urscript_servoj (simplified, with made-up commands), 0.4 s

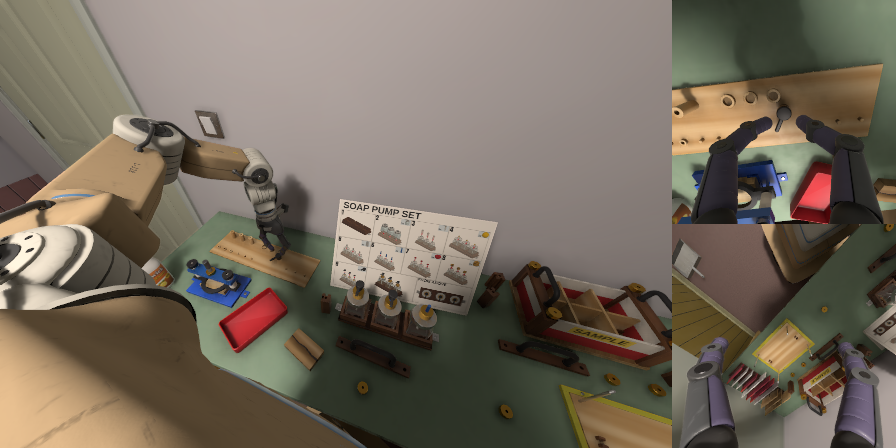R joints 157 46 -124 129 -78 44 104, 282 -314 356, 0 0 -100, 50 87 0, 126, tips 0 -74 146, 0 74 147. L joints 98 62 -127 81 -59 7 -149, 364 515 55, 0 0 -100, 19 -98 0, 27, tips 0 22 146, 0 -21 146. Torso joints 465. Base. Head 38 42. Camera 90 52 622, 59 45 -67, 61 -79 0
right: servoj([2.7478, 0.8013, -2.1597, 2.2456, -1.3654, 0.7615, 1.8121])
right: rq_move(0)
right: set_thumb([0.000, -0.074, 0.146])
right: set_index([0.000, 0.074, 0.147])
left: servoj([1.7043, 1.0882, -2.2094, 1.4221, -1.0271, 0.1255, -2.5999])
left: rq_move(200)
left: set_thumb([0.000, 0.022, 0.146])
left: set_index([0.000, -0.021, 0.146])
set_torso([0.465])
set_base([0.000, 0.000, 0.0000])
set_head([0.6556, 0.7339])

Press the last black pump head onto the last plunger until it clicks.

left: servoj([1.6439, 1.0560, -2.2114, 1.3813, -0.9798, 0.1254, -2.5962])
left: rq_move(199)
left: set_index([0.000, -0.022, 0.146])
set_base([0.000, 0.000, 0.0001])
